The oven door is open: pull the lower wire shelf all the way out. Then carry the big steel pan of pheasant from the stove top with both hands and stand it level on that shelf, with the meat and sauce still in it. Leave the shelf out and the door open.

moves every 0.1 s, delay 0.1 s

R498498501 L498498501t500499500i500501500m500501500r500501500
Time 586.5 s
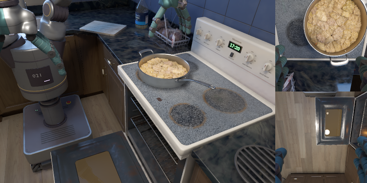C536 R400591416500600500591500540202t500381732i537616735m500616735r463616735e311497485 L552598553501600500409500459201t500620732i537383734m500383734r463383734e445492585

R501504504499501499500t500506500i500494500m500494500r500494500 Lt500494500i500506500m500506500r500506500
R506513508498502497500t500511500i500489500m500489500r500489500 Lt500488500i500512500m500512500r500512500
R512525514497504495500t500511500i500489500m500489500r500489500 Lt500489500i500512500m500512500r500512500
R517535520497505494500t500509499i500489499m500489499r500489499 Lt500491500i500511500m500511500r500511500
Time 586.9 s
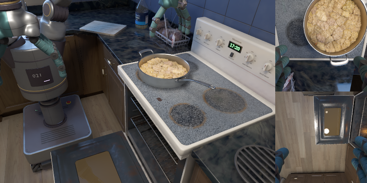C536 R404597419503600497593498537186t500391732i537605735m500605735r463605735e310495486 L552598553500600500409500459185t500609732i537395735m500395735r463395735e445493585

R520543523496506493500t500507499i500489499m500489499r500489499 Lt500493500i500511500m500511500r500511500
R521545524495506491500t500506500i500489500m500489500r500489500 Lt500494500i500511500m500511500r500511500
R520544524496505490500t500507500i500488500m500488500r500488500 Lt500494500i500511500m500511500r500511500
R519543524496504490500t500508500i500487500m500487500r500487500 L498497500t500493500i500511500m500511500r500511500
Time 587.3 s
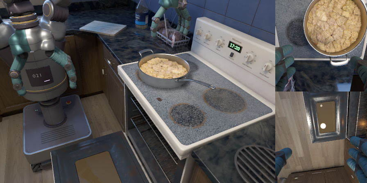C536 R413617428513599491595490529164t500399732i537591735m500591735r463591735e310493489 L552598553500600500409500459163t500601733i537409735m500409735r463409735e445493585

R519544523496505491500t500508500i500488500m500488500r500488500 Lt500492500i500511500m500511500r500511500
R520545523496505490500t500509499i500488500m500488500r500488500 Lt500491499i500511500m500511500r500511500
R520545523497504490500t500509499i500488500m500488500r500488500 Lt500491499i500511500m500511500r500511500
R519545523497503490500t500510500i500488500m500488500r500488500 Lt500490499i500512500m500512500r500512500
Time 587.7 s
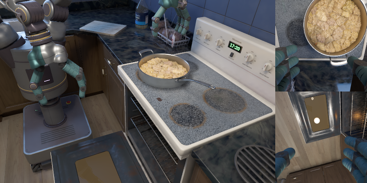C536 R423636437524596484595480523137t500410732i537575734m500575734r463575734e315493491 L552598553500600500409500459139t500591732i537423735m500423735r463423735e445493585

R519545523497503490500t500511500i500488500m500488500r500488500 Lt500490500i500512500m500512500r500512500
R520545524497503490500t500512500i500488500m500488500r500488500 Lt500489500i500512500m500512500r500512500
R520545524497502490500t500512500i500488500m500488500r500488500 Lt500489500i500512500m500512500r500512500
R520545523497502490500t500512500i500488500m500488500r500488500 Lt500489500i500512500m500512500r500512500
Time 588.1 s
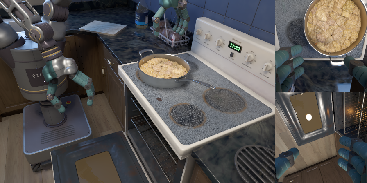C536 R432656447536591479593468519110t500422732i537561734m500561734r463561734e329496496 L552598553501600500409500459113t500579732i537438735m500438735r463438735e445492585

R520545523498501490500t500511500i500488500m500488500r500488500 Lt500489500i500512500m500512500r500512500
R521545523498501490500t500512500i500488500m500488500r500488500 Lt500489500i500512500m500512500r500512500
R521544523498501490500t500512500i500488500m500488500r500488500 Lt500488500i500512500m500512500r500512500
R521544523499500490500t500512500i500495500m500495500r500495500 Lt500488500i500512500m500512500r500512500
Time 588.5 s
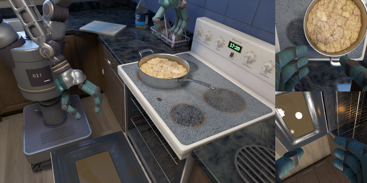C536 R442676456548585478588455518081t500436732i537546735m500546735r463546735e353505508 L552598553501600500409501459085t500566732i537452735m500452735r463452735e445492585

R521544523499500491500t500512500i500495500m500495500r500495500 Lt500488500i500512500m500512500r500512500
R522545522500500491500t500512500i500497500m500497500 Lt500488500i500506500m500506500r500506500
R523544523500499491500t500512500 Lt500488500i500505500m500505500r500505500
R523543523501498492500t500501500i500499500m500499500 Lt500488500
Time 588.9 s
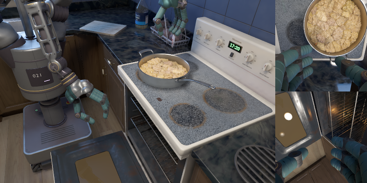C536 R452695465558578478581444518063t500450732i537541734m500541734r463541734e371523514 L552598553501600500409501459060t500552732i537463735m500463735r463463735e445492585

R524543524502497492500t500506498i500496499m500496499r500496499 Lt500488500
R524543524502497492500t500503500i500499500m500499500r500499500 Lt500497499i500502499m500502499r500502499
R524543524503497492500t500505500 Lt500491497i500505498m500505498r500505498
R525541524504497492500 Lt500495500i500499500m500499500r500499500
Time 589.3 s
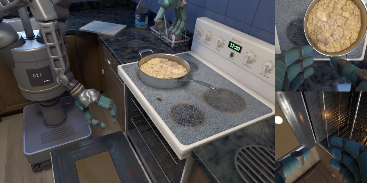C536 R463713475567572483574436518057t500454732i537539734m500539734r463540734e381543513 L552598553501600500409501459047t500542731i537466734m500466734r463466734e445492585

R526541524505496493500t500506499i500497500m500497500r500497500 Lt500494499i500502500m500502500r500502500
R526541524506495494500t500501500i500501500m500501500r500501500 Lt500489497i500505499m500505499r500505499
R527540525506495495500 Lt500501500i500499500m500499500r500499500
R528538524507495496500e502554485 Lt500503502i500496501m500496501r500496501
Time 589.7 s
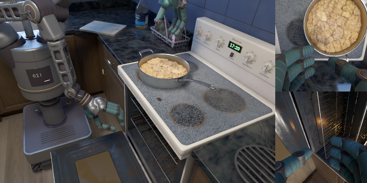C536 R475731486573568493568428517054t500457731i537540734m500540734r463540734e384564506 L552598553501600500409501459036t500533729i537469733m500469733r463469733e445492585

R529538524508495496500
R529537524508495497500
R527533522508495498500
R524527518507495499500
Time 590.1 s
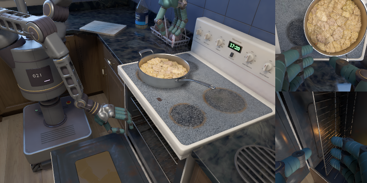C536 R488747496576565506564424514055t500457731i537540734m500540734r463541734e383585501 L552598553501600500409501459045t500539732i537465735m500465735r463465735e445492585

R518520513505497499500
R513514509504498499500
R508507506503499500500
hold
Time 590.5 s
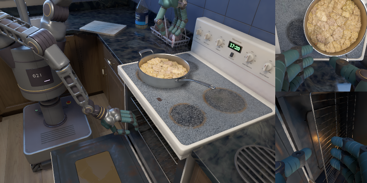C536 R494754501575565513564424511055t500457731i537541734m500540734r463541734e381597498 L552598553501600500409500459046t500539732i537465735m500465735r463465735e445492585

hold
hold
hold
hold
hold
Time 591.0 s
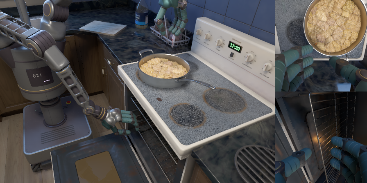C536 R494754501575565513564424511055t500457731i537541734m500541734r463541734e380597498 L552598553500600500409500459046t500539732i537465735m500465735r463465735e445492585

R499497501 L497496502
R499496502
L497496501
hold
hold
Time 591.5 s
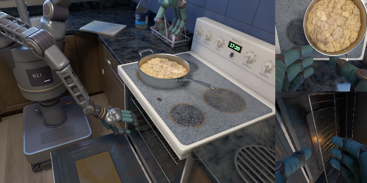C536 R494754501575565513564424511055t500457731i537541734m500541734r463541734e381597498 L551597553501600500409500459046t500539732i537465735m500465735r463465735e444492586

R507508504t500500501i500499500m500499500r500499500e502518507
R516517507t500504500i500495500m500495500r500495500e503532513
R521522509
R522520508t500505500i500496500m500496500r500495500
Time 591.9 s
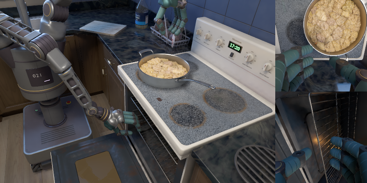C536 R500761503575565514564424511049t500459732i537537734m500537734r463537734e381606501 L551597553501600500409500459046t500539732i537465735m500465735r463465735e445492586

R522519507t500505500i500496500m500496500r500495500
R522518506t500505500i500496500m500496500r500496500
R519514504t500505500i500496500m500496500r500496500
R514509503t500505500i500496500m500496500r500496500
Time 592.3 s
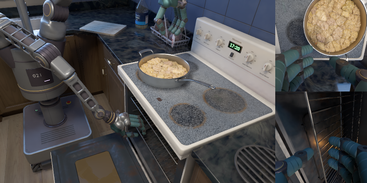C536 R509769506574565514564424511039t500465732i537532734m500532734r463532734e380622508 L551597553501600500409501459046t500539732i537465735m500465735r463465735e444492586

R507503501499501498500t500505500i500496500m500496500r500496500
R502499500t500505500i500496500m500496500r500501500
Rt500505500i500501500m500501500r500501500
Rt500504500
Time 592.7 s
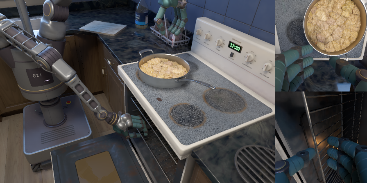C536 R512771506575564513563423511031t500470732i537530734m500530734r463531734e380625510 L551597553501600500409500459046t500539732i537465735m500465735r463465735e445492586

Rt500504500
Rt500504500
Rt500504500
Rt500504500
Rt500504500
Rt500504500
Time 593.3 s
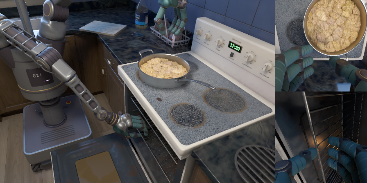C536 R512771506576564513563423511025t500478732i537531734m500531734r463531734e379626510 L551597553500600500409500459046t500539732i537465735m500465735r463465735e445492586

Rt500504500
Rt500504500
Rt500504500
Rt500504500
Rt500504500
Rt500501500r500499500
R499497501t500503498i500498499m500498499r500497499
Rt500504498i500497499m500497499
Rt500505497i500496499m500496499r500496499
Rt500506498
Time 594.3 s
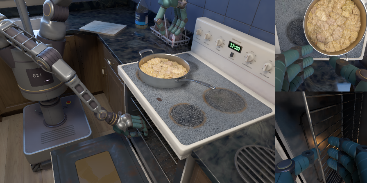C536 R512771506576564513563423511018t500484731i537531734m500530734r463530734e379626510 L551597553500600500409500459046t500539732i537465735m500465735r463465735e445492586

hold
Rt500507497i500496499m500496499r500496499
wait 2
Rt500508497i500495499m500495499r500495499
hold
R497497501t500510496i500494499r500494499
hold
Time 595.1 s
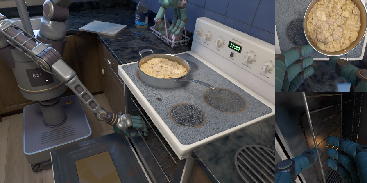C536 R512771506576563513562423511017t500485731i537530734m500530734r463530734e379626509 L551597553500600500409500459046t500539732i537465735m500465735r463465735e445492586

Rt500511495m500494498r500494498
hold
hold
R491497498
R484497495
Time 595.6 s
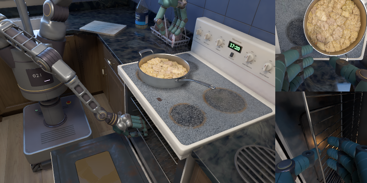C536 R512771506577563513562422511016t500485731i537530734m500529734r463529734e379626509 L551597553500600500409500459046t500539732i537465735m500465735r463465735e445492586

R475497491
R469497488
R461497484
R455497482t500512495i500493498m500495499e495481478
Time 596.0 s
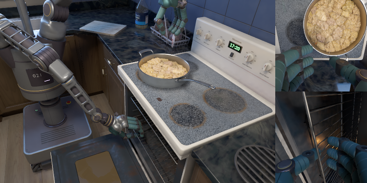C536 R501771501577563512562422511016t500485731i537530734m500529733r463528734e377619500 L551597553500600500409500459046t500539732i537465735m500465735r463465735e445492586

R452498480
R452498480
R453498480500499503500
R453498480
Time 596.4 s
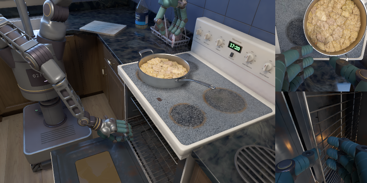C536 R482770493577562512561422511015t500485731i537529734m500529733r463528733e372612490 L551597553500600500409500459046t500539732i537465735m500465735r463465735e445492586

R452498480
R453498480
R457498482e489491484
R462498484
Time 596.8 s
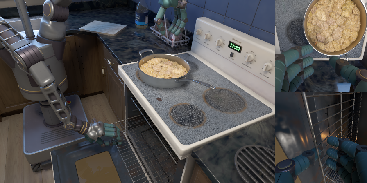C536 R463770484577563513562422511015t500485731i537529734m500529734r463528733e365608480 L551597553500600500409500459046t500539732i537465735m500465735r463465735e445492586

R469499487
R474499490
R481498493
R486498495
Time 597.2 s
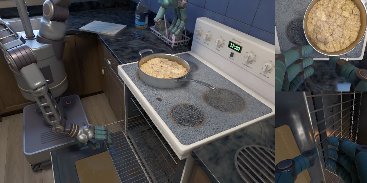C536 R451770479577562513561422511015t500485731i537529734m500529734r463528733e361607475 L551597553500600500409500459046t500539732i537465735m500465735r463465735e445492586

R492498498
hold
hold
hold
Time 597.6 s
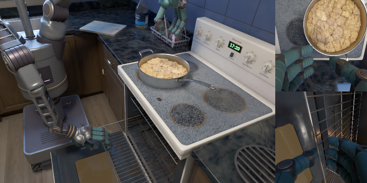C536 R450770478577563513562422511015t500485731i537529734m500529734r463528734e360606475 L551597553500600500409500459046t500539732i537465735m500465735r463465735e445492586

R495498499t500506497i500497499m500497499r500497499 L497499501496500499500
Rt500501500i500499500m500499500r500499500 L496501502492501497500
R494498499t500499500i500501500m500501500r500501500 L495503505487500495500
R495498499t500498500i500501500m500502500r500502500 L492503504483500494500
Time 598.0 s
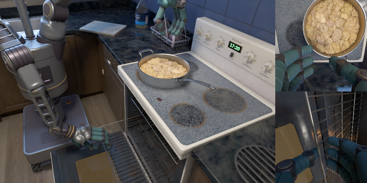C536 R449770478576563513562423511017t500484731i537530734m500530734r463529734e360606475 L551599553504599490408499460046t500539732i537465735m500465735r463465735e441489591

Rt500497500i500502500m500502500r500502500 L490504504481498492500
R497498500t500497500i500502500m500502500r500503500 L488503502482497491500
R490497496t500487500i500509500m500509500r500508500 L485502501483495490500
R483494492t500480500i500512500m500512500r500511500 L483501499484494490500
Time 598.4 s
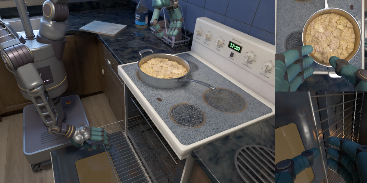C536 R446770477576564513563423511026t500479731i537535734m500534734r463534734e360605474 L547601552516593466410500457046t500539732i537464735m500464735r463464735e430481605

R484481489498502498500i500508500m500508500r500508500 L481501499485492489500
R491467490496504496500i500502500m500502500r500502500e499477494 L479501499487491489500
R501455492494505494500i500498500m500498500r500498500e504467499 L476501499489489489500
R510449495493506494500i500496500m500497500r500497500e508466503 L475502498492487489500
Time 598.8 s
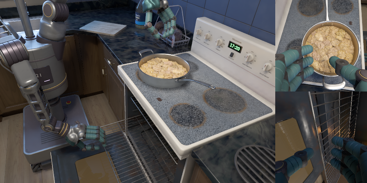C536 R442759473579561506560421512050t500463731i537542734m500541734r463540734e359595471 L540602551536580453416505445046t500539732i537464735m500464735r463464735e416474616

R516445495493506493500i500496500m500496500r500496500e509464506 L473503497496485489500
R515449496493506493500i500495500m500496500r500496500 L472506496499485490500
R512460497495504494500m500496500 L479503498501489494500
R507476499498502497500 L486503500502494498500
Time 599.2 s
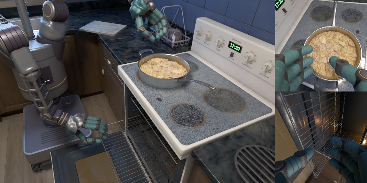C536 R448738470584554493555418515046t500462731i537536734m500537734r463536734e362580474 L530604550557572460431515429046t500539732i537464735m500464735r463464735e403472623

R505485498499502497500 L493502500502497499500
R504486499499501497500 L493502499501497499500
R503485499498501498500 L493500500501497499500
R504484499498501498500 L491500500502496499500
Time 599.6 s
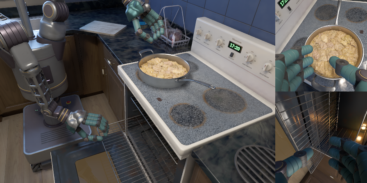C536 R450733469585552490553417516045t500462731i537536734m500535734r463535734e362577474 L528605549560571465435518426046t500539732i537464735m500464735r463464735e401470621

R504485500499502498500 L492500499502496499500
R503486500499502498500 L491502499502496498500
R504483499498501498500 L490502499503496498500e501497489
R505481499498501497500 L490502499503495498500e501497489
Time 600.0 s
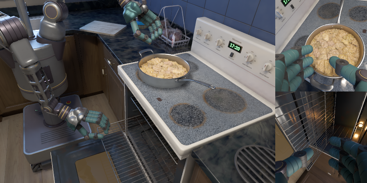C536 R452727469586550487551416516044t500462731i537536734m500535734r463535734e363573475 L525606549564571471440522423046t500539732i537464735m500464735r463464735e398469615

R505480498498502497500 L491502499504496499500e502498488
R504481499498502498500 L490505500505496499500
R505480498498502498500 L491502499504496499500
R506478499498502498500 L489504500505495499500
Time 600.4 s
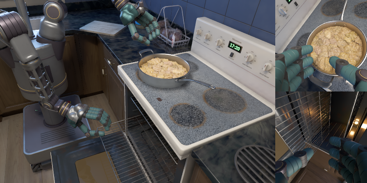C536 R454720468587547484549415517044t500462731i537536734m500535734r463535734e363569476 L523608549567571478445527421046t500539732i537464735m500464735r463464735e398468612

R510466497497504496500 L485508499509493498500
R516453496496505495500 L481512498513491498500
R519446496496505495500e504468514 L479515498516490499500
R520445497497504495500e503467515 L480516499517491500500
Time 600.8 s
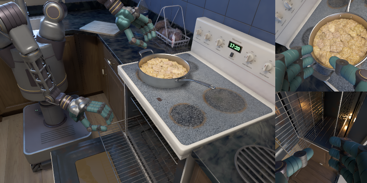C536 R460702466588541476546413518044t500462731i537535734m500535734r463535734e364556480 L515613549570571501457543421046t500539732i537464735m500464735r463464735e407471610

R521446497497504495500 L482517499518493500500
R522446496497504494500 L484518498518494501500
R524447497497504494500 L486518498519495501500e570539477
R525448497498504495500 L487519498519495501500e566543469
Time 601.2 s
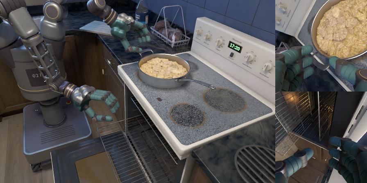C536 R469680464589534469541411519044t500462731i537535734m500535734r463535734e364542486 L509621550568568526464563431046t500539732i537464735m500464735r463464735e434483605

R527449499499503496500 L488519498519496500500e562547464
R527450499499502496500 L488519499519496500500
R525456500499502496500 L489519499520497500500
R521465500 L491519499520498500500
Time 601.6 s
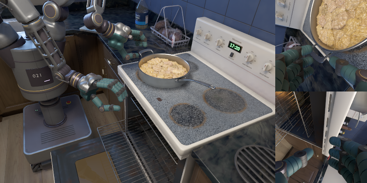C536 R481660463589530466538409518044t500462731i537535734m500535734r463535734e362530493 L504629550566559547466579449046t500539732i537464735m500464735r463464735e455501590

R517474502 L493518499517498500500
R512481501500500498500 L494515499514499499500
R505489501 L495511499510499499500
L496507500507500499500e507518478
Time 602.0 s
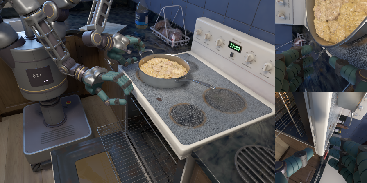C536 R487653463589529465537409518044t500462731i537535734m500535734r463535734e361526495 L502635550564547560467588466046t500539732i537464735m500464735r463464735e464516575

R499497501 L498502501504500500500
hold
L499498500
hold
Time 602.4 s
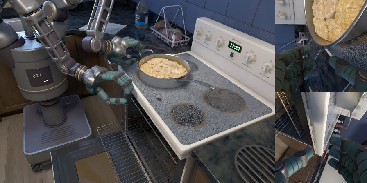C536 R487652463589528465536408518044t500462731i537535734m500535734r463535734e361526495 L501636550564545562467589469046t500539732i537464735m500464735r463464735e465517572

R498498500
hold
R498498500
hold
R499499500
hold
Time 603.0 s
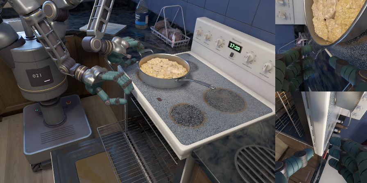C536 R487652463589528465536408518044t500462731i537535734m500535734r463535734e361526495 L501636550564545562467589469046t500539732i537464735m500464735r463464735e465517572

hold
hold
L503497506t500495500i500505500m500505500r500505500
L508496511
L515496518t500495500i500505500m500505500r500505500
